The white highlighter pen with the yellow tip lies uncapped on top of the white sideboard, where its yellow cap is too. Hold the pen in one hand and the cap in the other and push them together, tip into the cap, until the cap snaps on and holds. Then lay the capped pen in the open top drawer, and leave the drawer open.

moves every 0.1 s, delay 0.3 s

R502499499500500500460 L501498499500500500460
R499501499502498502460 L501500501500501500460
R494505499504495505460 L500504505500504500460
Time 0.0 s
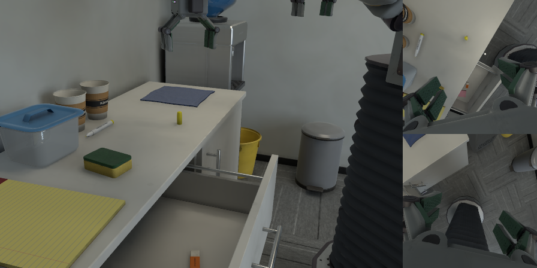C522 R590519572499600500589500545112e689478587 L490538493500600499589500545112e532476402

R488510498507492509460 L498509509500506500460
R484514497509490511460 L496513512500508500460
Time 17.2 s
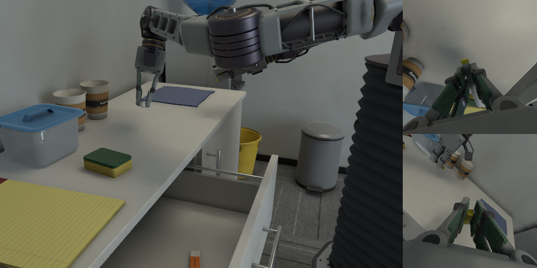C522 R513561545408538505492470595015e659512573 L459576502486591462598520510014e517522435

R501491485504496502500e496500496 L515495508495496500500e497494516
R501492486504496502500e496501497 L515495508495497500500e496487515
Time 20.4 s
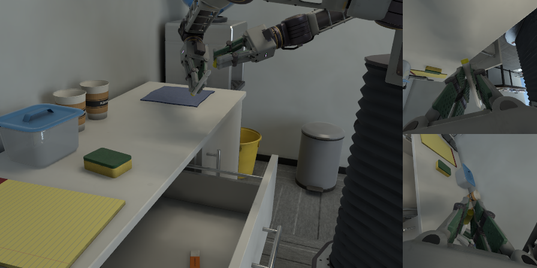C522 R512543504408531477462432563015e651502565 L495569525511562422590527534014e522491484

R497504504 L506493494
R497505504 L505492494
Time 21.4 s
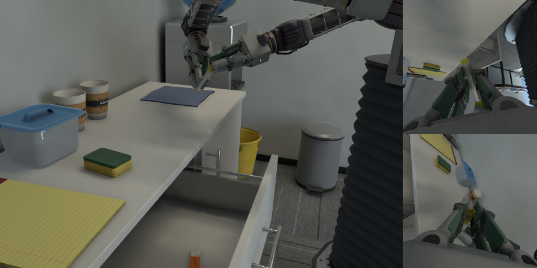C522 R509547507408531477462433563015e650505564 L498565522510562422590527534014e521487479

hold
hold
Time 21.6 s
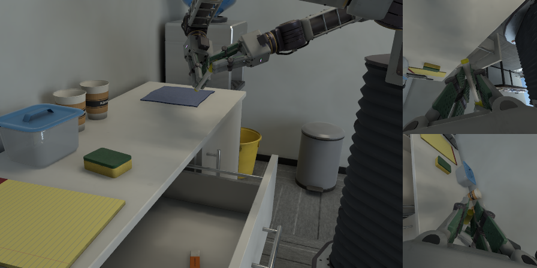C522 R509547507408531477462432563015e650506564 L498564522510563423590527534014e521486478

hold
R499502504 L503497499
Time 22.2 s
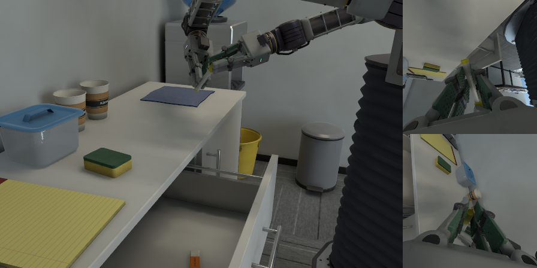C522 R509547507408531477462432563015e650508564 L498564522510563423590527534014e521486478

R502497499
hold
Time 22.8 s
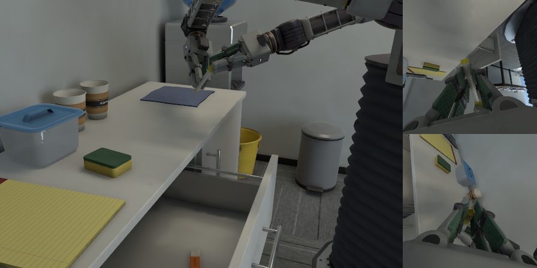C522 R509547507408531478462432563015e650507564 L498565522511562422590527534014e521486480

R502499500
L501498499
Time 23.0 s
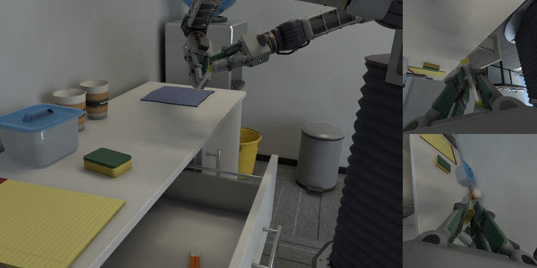C522 R509547507408531477462433563018e650507564 L498565522511562422590527534014e521486480

hold
R503498500
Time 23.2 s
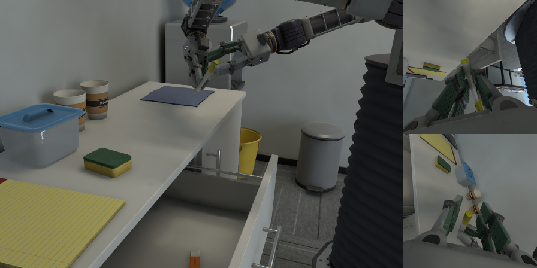C522 R509547507408531477462433563044e650507564 L498565522511562422590527534014e521486480

R512495502
R523491505 L502499498
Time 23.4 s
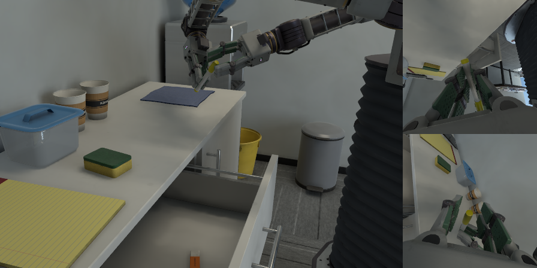C522 R509547507408531477462433563044e650507564 L498565522511562422590527534014e521486479

R535488508 L504501489504502500500
R542487510 L506505478507504500500
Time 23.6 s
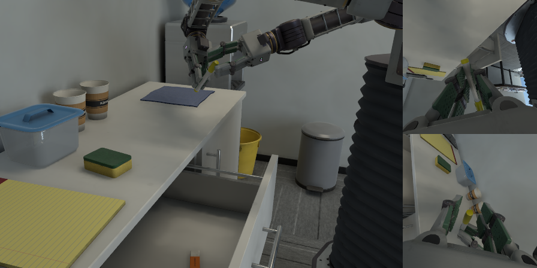C522 R509547507408531477462433563044e650507564 L498565522511562422590527534014e521486479

R544488511500500500500 L508508467510504499500
R541490511 L510510461511505498500
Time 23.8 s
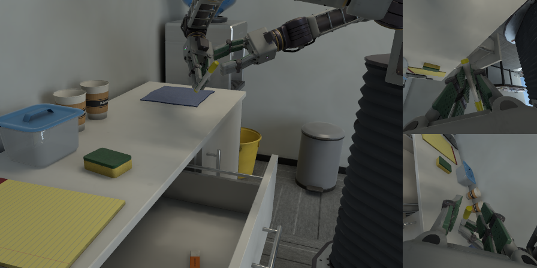C522 R515545509408531478462432563044e654506568 L498565521510562422590527534014e521486479

R532494510 L510512460511505498500e492503443
R522497507 L510512462510504499500
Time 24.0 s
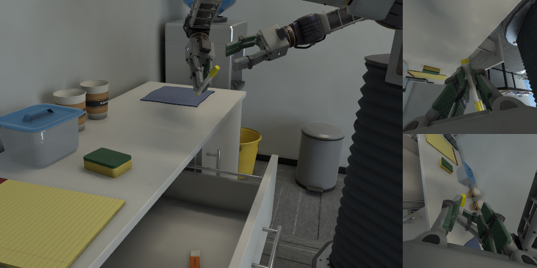C522 R524543511408531478462432563044e660505574 L499567516508567426591525532014e519485472

R516499506 L510511464509504499500
R510499504 L509510467508504499500
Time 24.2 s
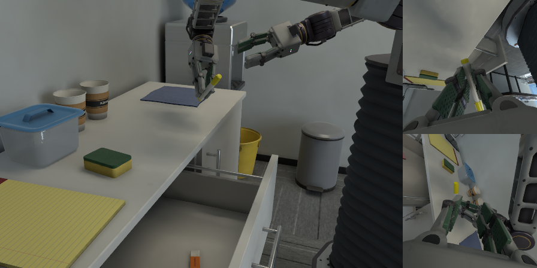C522 R532541514408531478462432563044e667504579 L501570507506573432593521531014e516486459

L508509470507504499500
L507509472506503499500e507522459
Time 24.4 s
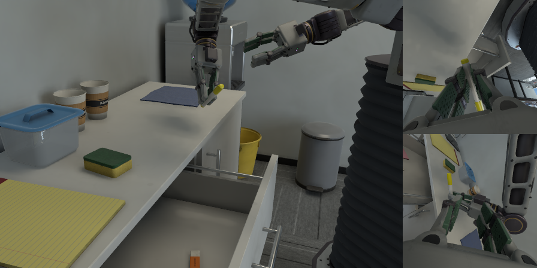C522 R536541515408531478462432563044e671504582 L503573500504578438594518529014e515487447

L507509473506503499500
L508509474506504499500
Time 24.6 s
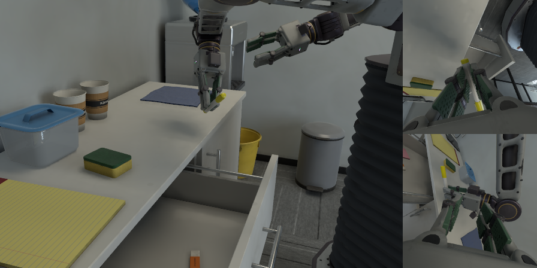C522 R538541516408531478462432563044e673504583 L505575493503582443595516527014e516492435

L508510474506504499500e516532460
L508510474506503500500e519528464
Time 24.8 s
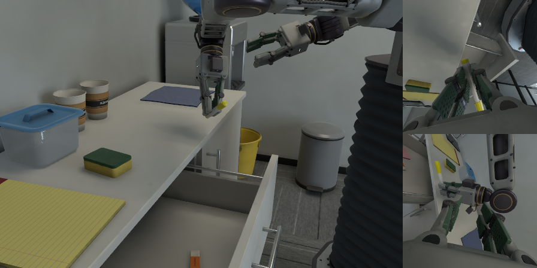C522 R537541516408531478462433563044e673504583 L507578488502584447596514526014e517497425

L508511472507503500500e523522463
L509514469508504499500e529519458
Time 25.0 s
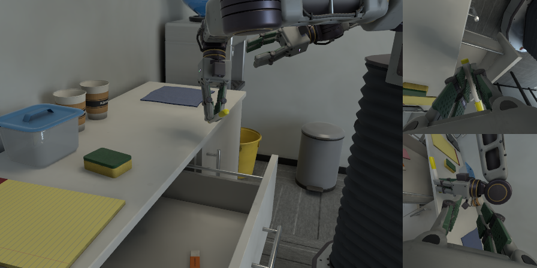C522 R537541516408531478462433563044e673504583 L508580482501587451596512523014e520505416

L509516465509505499500e534512456
L509519465510505499500e537504456
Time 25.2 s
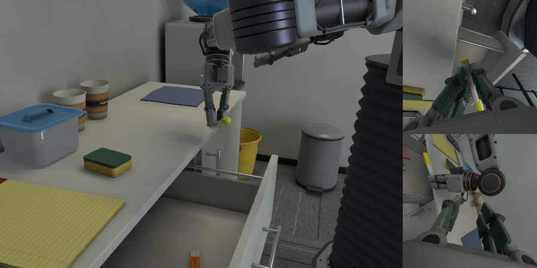C522 R537541516408531478462433563044e673504583 L510583477500589455597511522014e525511407

L509522465510505499500
L509525467510505499500
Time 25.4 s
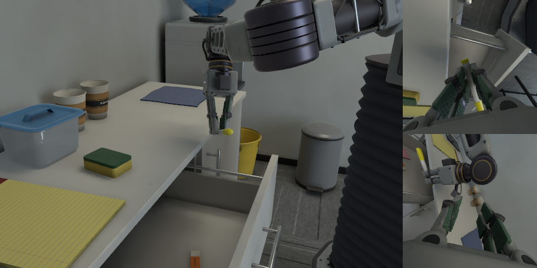C522 R537541516408531478462433563044e673504583 L512586470500592461598508520014e531516398

L508534472511505499500e540506470
L506543479512506499500e534506477
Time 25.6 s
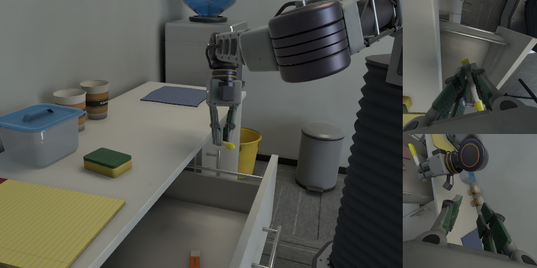C522 R537541516408531478462433563044e673504583 L513591463499595468598506517014e540517388

L503550489513506499500e522506487
L501553497513506499500e510505495
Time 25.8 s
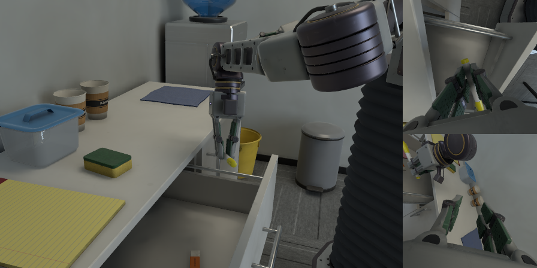C522 R537541516408531478462432563044e673504583 L515597456499597475599504513014e549518380

L501555501512506499500e491495505
L501553502510505500500e474482513
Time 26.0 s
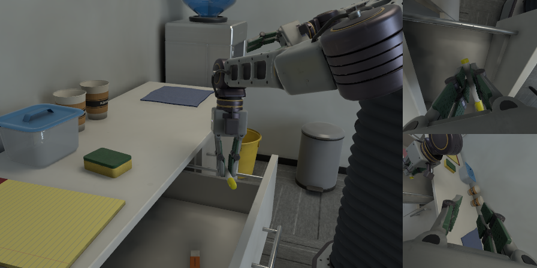C522 R538541516408531478462433563044e673504583 L516607452499599484600502509014e557519375

L501548501e463480522
L501540501e461483527
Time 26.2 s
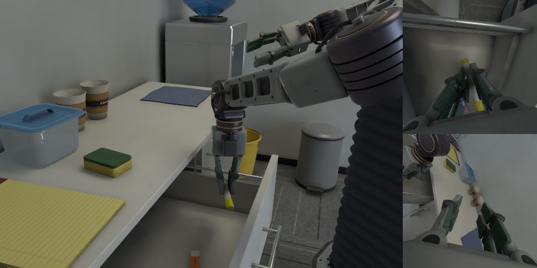C522 R537541516408531478462433563044e673504583 L516619452500600493600501505014e559520374

L501529501e465487528
L501518500e475490522
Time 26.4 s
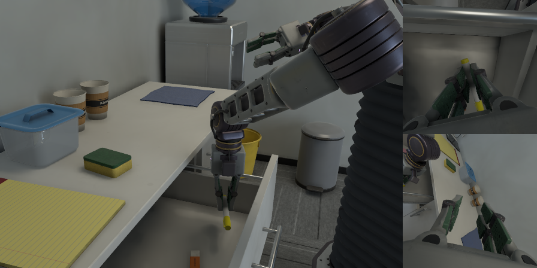C522 R537541516408531478462433563044e673504583 L516630452500600499600500502014e554517376

L501507500e487495512
Le495499505
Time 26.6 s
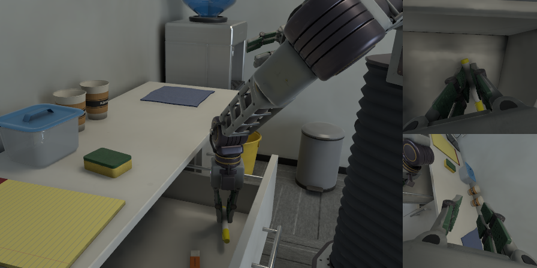C522 R537541516408531478462433563044e673504583 L516639452499600499600501502014e546513382

hold
hold
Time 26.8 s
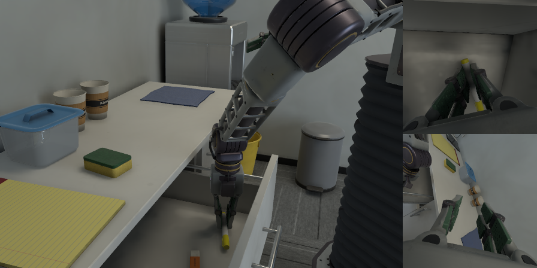C522 R537541516408531478462433563044e673504583 L516642452499600499600501502014e540511386

hold
hold
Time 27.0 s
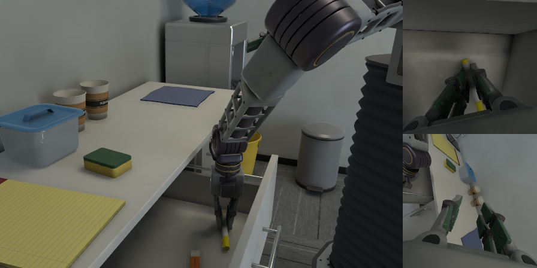C522 R537541516408531478462433563044e673504583 L516642452499600500600501502014e540511387

hold
R501499499 L501499500
